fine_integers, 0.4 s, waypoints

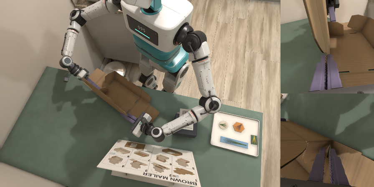R 480 -127 29, -9 70 -71, 10 -70 -70, 12. L 493 121 53, 12 -93 -34, -99 -13 0, 3. Base. Camera 566 469 1023, -22 -34 -91, -67 74 -11
48025,-12713,2904,-23560,-1619,568,1209,49340,12130,5270,15728,-13820,10941,259,0,0,0

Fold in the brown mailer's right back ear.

49743,-6720,2879,-23494,-1687,652,1250,49562,12167,5170,15862,-13731,11098,44,4,1,2
